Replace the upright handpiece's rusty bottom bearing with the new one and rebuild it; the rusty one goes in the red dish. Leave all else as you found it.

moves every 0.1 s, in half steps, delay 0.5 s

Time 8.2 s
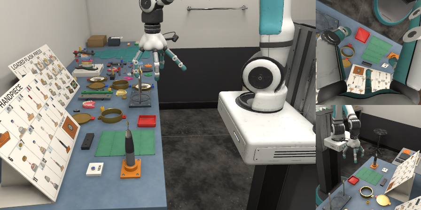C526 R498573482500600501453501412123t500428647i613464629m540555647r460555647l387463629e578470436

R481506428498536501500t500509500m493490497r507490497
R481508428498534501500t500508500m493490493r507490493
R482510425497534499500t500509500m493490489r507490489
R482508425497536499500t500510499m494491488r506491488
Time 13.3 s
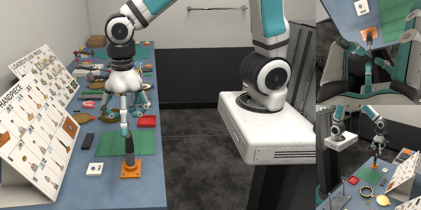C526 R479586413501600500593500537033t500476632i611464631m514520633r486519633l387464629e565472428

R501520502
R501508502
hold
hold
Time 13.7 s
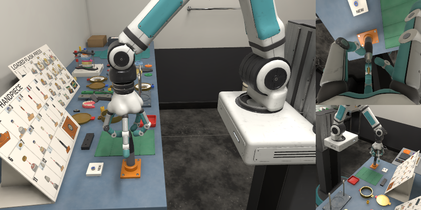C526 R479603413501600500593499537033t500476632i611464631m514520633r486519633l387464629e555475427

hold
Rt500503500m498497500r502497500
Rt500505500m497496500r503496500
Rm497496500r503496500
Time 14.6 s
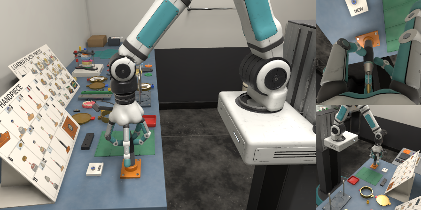C526 R479610413500600500593500537025t500480632i611464631m512516633r488516633l387464629e551476426

Rt500514487i497501503m491488487r510487488l506502505
Rt500514489i494502505m491488489r509488489l506502505
R501498502498478501500t500514489i494502505l506502505
R501498502498436501500t500515488i494502505m490487488r510487488l506502505
R501498502501404502500t500516487i494502504m490485487r512486487l506502504
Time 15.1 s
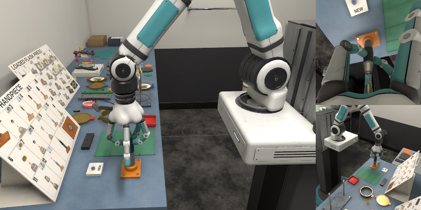C526 R479609414500600500593500537021t500482633i611464631m511515634r489515634l387464629e551476426

R503498501501394502500t500518485m491484486r515485485l506502504
R503498501500394500500t500520483m491483484r516484483l507502504
R503498501500394500500l507502504
R501498502500392500500l507502504
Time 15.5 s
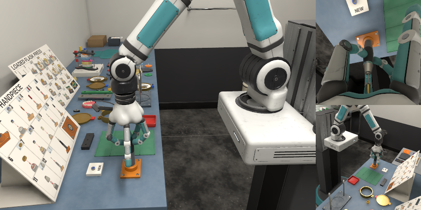C526 R479610414500600500590500543020t500483632i606466636m510515633r489514633l393466634e551476426

R501498502500392500500m488483483l506502503
R501498502498394501500l505502503
R501498502498394501500
R501498502500394500500
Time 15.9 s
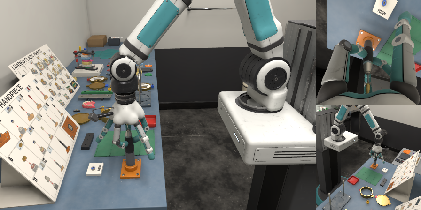C526 R479609414500600500539500592019t500482632i596469642m510514633r488514633l401468639e551476426

R501498502500394500500
R501498502500394500500
R502498503500394500500
R502498503500394500500
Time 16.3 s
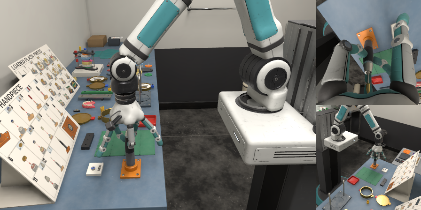C526 R479609414500600500462500593019t500483632i595469643m510514633r489514633l408470643e551476426

R501498502500394500500
R501498502500394500500
R502498503500394500500
R502498503500394500500
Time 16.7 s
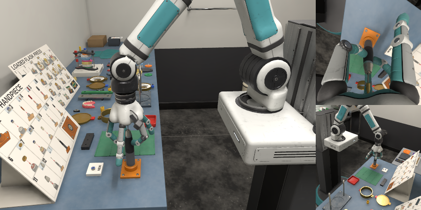C526 R479609413500600500408500539019t500483632i595469643m510514633r489514633l410471645e551476426

R502498503500394500500
R502498503500394500500
R502498503500394500500
R501498502500394500500
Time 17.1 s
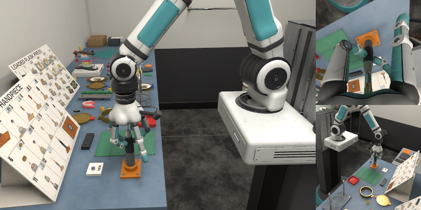C526 R479609413500600500411500454019t500483633i595469643m510514633r489514633l410471645e551476426

R501498502500394500500
R502498503500394500500r515485483l501500501
R502498503500394500500
R501498502500394500500
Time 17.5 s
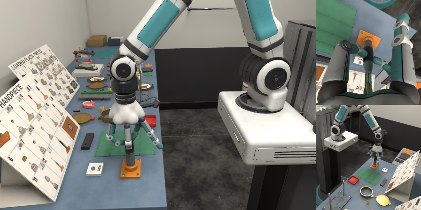C526 R479609413500600500460500408019t500483633i595469643m510514633r489514633l410471645e551476426

R501498502498394501500
R501498502498394501500
R501498502501394502500
R501498502501416502500
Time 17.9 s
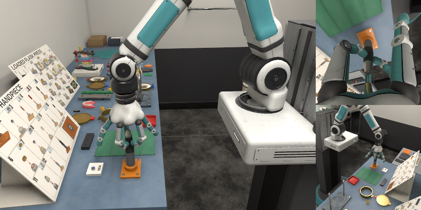C526 R479609413500600500536500407019t500483633i595469643m510514633r489514633l410471645e551476426

R501498502500458500500
hold
hold
R501500502498502501500t500515487i504499498m490487488r512488487
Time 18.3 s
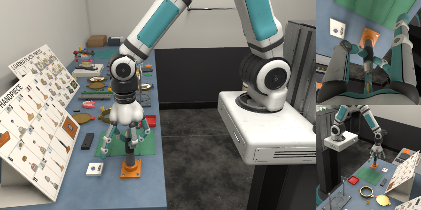C526 R479609413500600500591500459019t500483632i595469643m511514633r489514633l411471645e551476426

R501500502498512501500t500505496i501500499m496495496r504496496
R501498502500548500500t500499500i499500500m500500501r499500500
R501498502500584500500i499500501m500501500r499501500
R501500502500602500500t500499500m500501500
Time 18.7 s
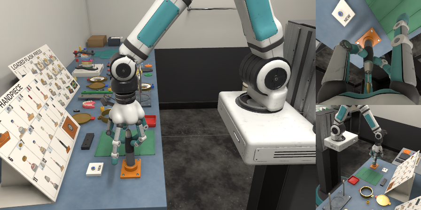C526 R479609413500600500600500496019t500483633i595469643m511514633r489514633l411471646e551476426

R502500503500604500500t500499500m500501499r499501500
R501498502500606500500t500497500i502499499m501503499r498503500l496499498
R501498502500606500500t500495500i503499498m502504499r497504500
R503498501500606500500
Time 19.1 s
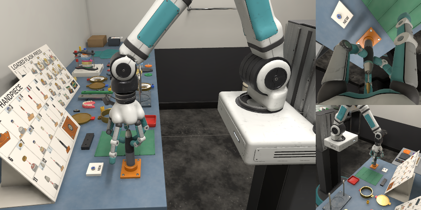C526 R479609413500600500598500481020t500482632i595469643m511514633r489514633l411471646e551476426

R504498502500606500500t500498500i507498495m501502500r499501499l489496493
R502498503500606500500i509497493l487496492
R502498503500606500500t500501500i513496490m500499500l487496491
R501500502500604500500l490497492
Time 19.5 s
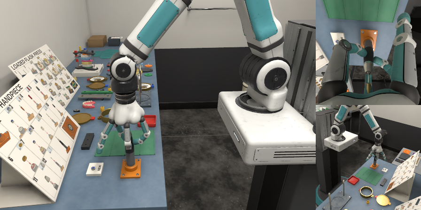C526 R479609414500600500558500419024t500480633i596469643m512516633r488516634l410471645e551476426

R503498501500604500500l493497493
R503498501500606500500i504499496l492497492
R502498503500606500500i504499497
R502498503500606500500i503499497
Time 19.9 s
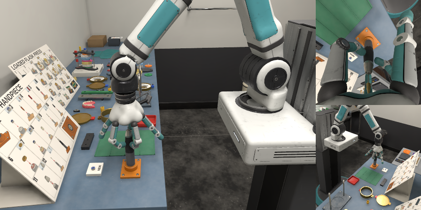C526 R479609414500600500484500401031t500477633i601467639m514519633r486519633l400468640e552476426

R501498502500606500500l494498494
R503498501498606501500l496499496
R504498502498604501500
R502498503500604500500l496499496
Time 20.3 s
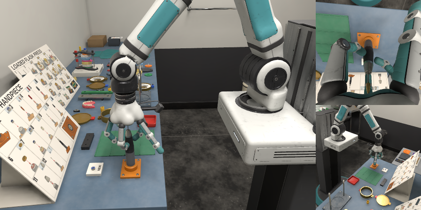C526 R479609413500600500419500441030t500477633i610464632m514518633r486519633l393465635e551476426

R501498502500606500500l496499496
R501500502500606500500
R504498502500606500500
R504498502500606500500
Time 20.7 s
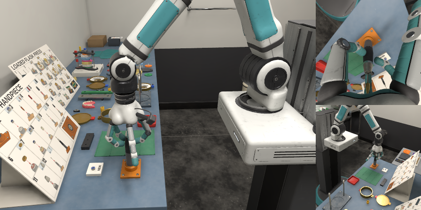C526 R479609413500600500401500515030t500477633i612464630m514518633r486519633l391464632e551476426

R501498502500606500500
R501498502500604500500
R501498502500604500500
R504498502501606502500
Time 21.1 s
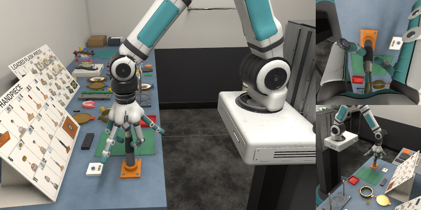C526 R479609413500600500440500580030t500477633i613463629m514518633r486519633l391465632e551476426

R504498502501606502500
R503498501500606500500
R501498502498598501500
R502498503500562500500
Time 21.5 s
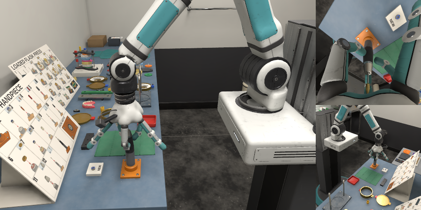C526 R479609413500600500513500599030t500477633i613463629m514518633r486519633l391465632e551476426

hold
R501498502500504500500
hold
hold
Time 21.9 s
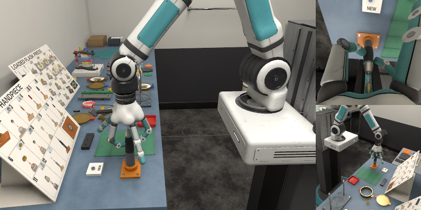C526 R479609413500600500579500561030t500477633i613463629m514518633r486519633l391465632e551476426

R504498502500496500500t500502500m498499500r501499500
R504498502500488500500t500505500m496496500r503496500
R503498501500454500500t500505500
R501498502498416501500t500505500m497495500r503496500
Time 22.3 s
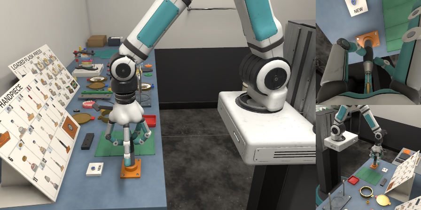C526 R479609414500600500593500537030t500477633i613463629m514518633r486519633l391465632e551476426

R501498502498398501500m497495500r503496500
R502498503500394500500t500503498i499500501m499497498r502498498l497499497
R502500503500394500500t500507494i495501504m496494494r505494494l499499499
R501500502500394500500t500512489i494502505m494490490r508491490l502500502
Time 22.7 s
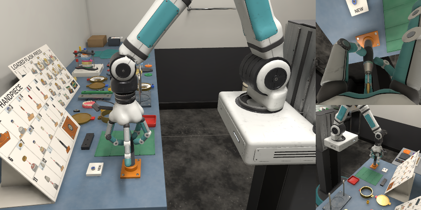C526 R479609414500600500592500540027t500479633i613463629m512517633r487518633l391465632e551476426

R501498502500394500500t500513489i494502505m493490490l505501504
R501498502500394500500t500514490i494502505m493489491r508490492l506502505
R501498502498394501500i494502505m492489491l506502505
R501498502498394501500i494502505l505502504
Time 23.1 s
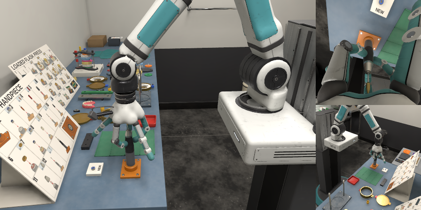C526 R479609414500600500546500589021t500482634i613463629m510514634r488515634l391465633e551476426

R501498502500396500500i494502504
R501498502500396500500i494502504
R501498502500394500500
R501498502500394500500i495502503
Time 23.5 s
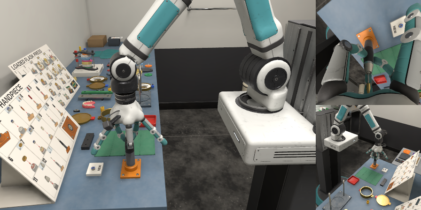C526 R479609413500600500470500595020t500482633i606465635m511514633r489515632l395466636e551476426

R501498502500394500500
R501498502500394500500
R501498502498394501500i497501501l501500500
R501498502498394501500
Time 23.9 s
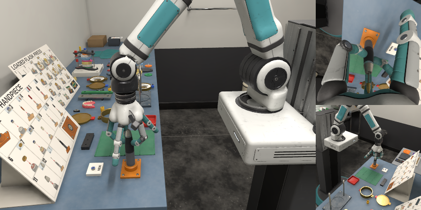C526 R479609413500600500412500547020t500483633i599468640m511514633r489515633l399467640e551476426

R501498502500394500500i497501501m491490490
R501498502500394500500i497501501l504501502
R501498502500394500500l506502503
R501498502500396500500
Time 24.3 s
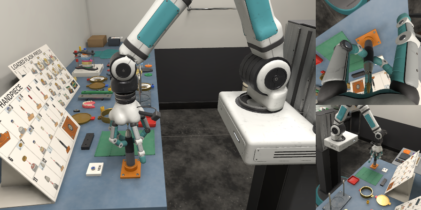C526 R479609414500600500407500462020t500483633i594469643m511514633r489515633l400468640e551476426

R503498501500396500500l505502503
R503498501498394501500l505502502
R501498502498394501500
R501498502500394500500
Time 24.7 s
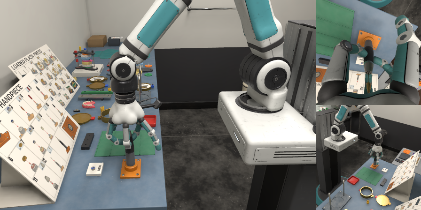C526 R479609414500600500452500412020t500483633i591471644m511514633r489515633l402468640e551476426

R501498502500394500500
R502498503500394500500
R502498503500394500500
R504498502500402500500
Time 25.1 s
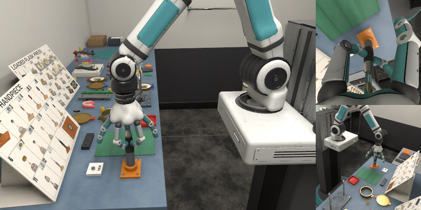C526 R479609413500600500527500404020t500483633i589471645m511514633r489515633l408470644e551476426

R502498503498438501500
R502498503498476501500
R502498503500496500500
hold
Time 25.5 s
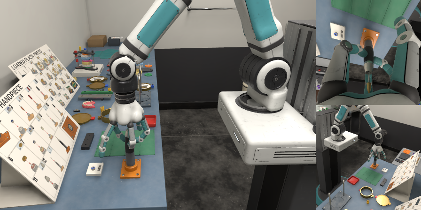C526 R479609413500600500587500451020t500483633i589471645m511514633r489515633l411471645e551476426

Rt500510492m493492493r505492494
R501498502500504500500t500504498m497497498r502497498
R501498502500512500500t500499500m500501500r500501500
R502498503500546500500
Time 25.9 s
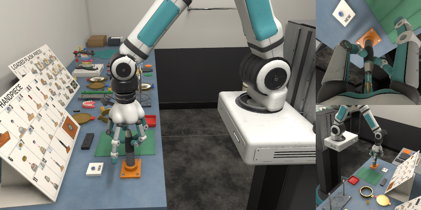C526 R479609413500600500600500496020t500483633i589471645m511514633r489515633l411471645e552476426

R502500503500584500500t500498500m501501500r499501500
R503500501500602500500m501501500
R503498501500606500500t500496500i502499499m502503500r498502500l498499499
R501498502500606500500t500495499m502504499r497503499
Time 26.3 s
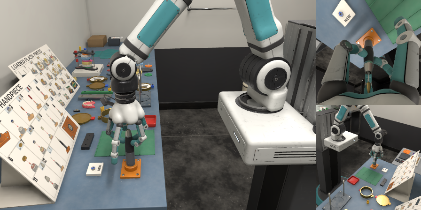C526 R479609413500600500600500495020t500483633i589471645m511514633r489515633l411471645e552476426

R501498502500606500500t500496500r498503500
R501498502500606500500t500499500i510497494m501501500r499501500l490497494
R503498501500606500500i513496492l487496493
R504498502500606500500i517495489m500499500l483495489
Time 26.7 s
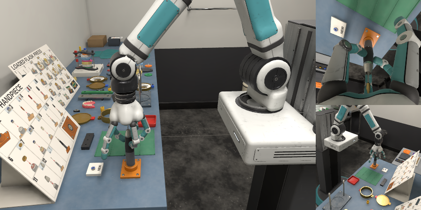C526 R479609414500600500585500447024t500481633i589471645m512516634r488517633l411471645e551476426

R504498502500604500500i513496491
R502498503500604500500i509497493l491497493
R501498502500606500500i505498496l494498495
R501498502500606500500i503499497
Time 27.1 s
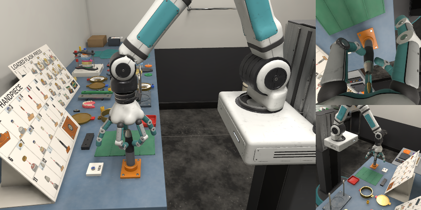C526 R479609414500600500523500403031t500476633i592470643m514519633r486519633l408470643e551476426

R501498502500606500500l498499498
R502498503500606500500
R504498502500606500500
R504498502500604500500
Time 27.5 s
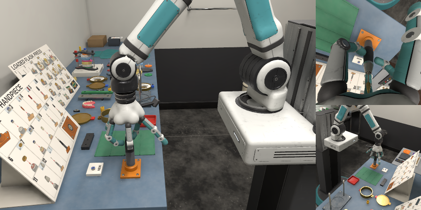C526 R479609414500600500448500415031t500477633i609465632m514518633r486519633l392465633e552476426

R501498502500604500500
R501500502501606502500
R501500502501606502500
R504498502498606501500
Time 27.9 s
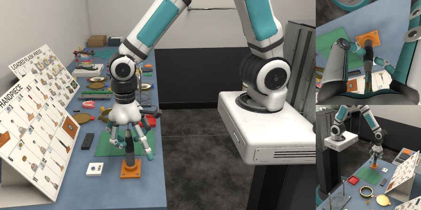C526 R479609414500600500403500476030t500477633i612464630m514518633r486519633l388464630e551476426

R504496502498606501500
R502498503500604500500
R501498502500604500500
R501498502500606500500
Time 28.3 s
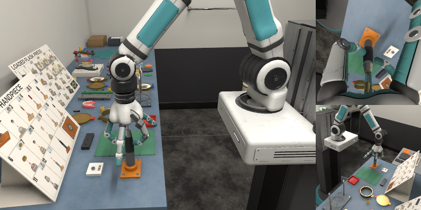C526 R479609414500600500414500551030t500477633i612464629m514518633r486519633l388463629e551476426

R503498501500606500500
R503498501500606500500
R504498502500606500500
R502498503500604500500
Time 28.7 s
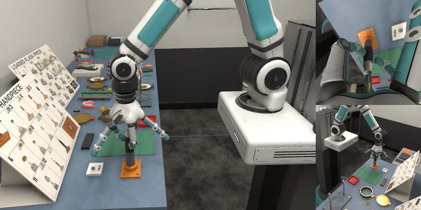C526 R479609414500600500475500597030t500477633i612464629m514518633r486519633l388463629e552476426

R502498503500598500500
R501498502501562502500
R503498501501524502500
hold
